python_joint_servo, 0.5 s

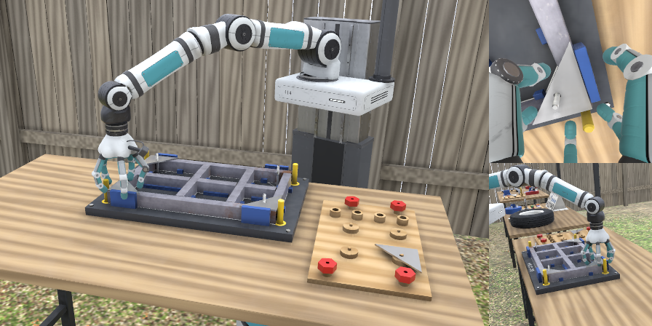R joints 19 73 43 0 63 32, 756 -233 54, 1 -1 -100, 63 -77 1, 82, tips 0 -53 146, 70 -23 147, 28 38 147, -27 38 147, -56 -17 147. Torso joints 796. Base. Camera 1562 786 597, -76 -55 -35, -59 80 2
arm.servo_j([0.323, 1.279, 0.757, -0.001, 1.093, 0.561])
arm.gripper.move(0.082)
arm.move_thumb(0.000, -0.053, 0.146)
arm.move_index(0.070, -0.023, 0.147)
arm.move_middle(0.028, 0.038, 0.147)
arm.move_ring(-0.027, 0.038, 0.147)
arm.move_little(-0.056, -0.017, 0.147)
torso.move(0.796)
base.move(0.000, 0.000, 0.000)

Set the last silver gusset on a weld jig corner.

arm.servo_j([0.233, 1.037, 1.095, -0.002, 0.996, 0.620])
arm.gripper.move(0.081)
arm.move_index(0.071, -0.023, 0.147)
arm.move_middle(0.027, 0.038, 0.147)
arm.move_ring(-0.027, 0.037, 0.147)
arm.move_little(-0.059, -0.019, 0.147)
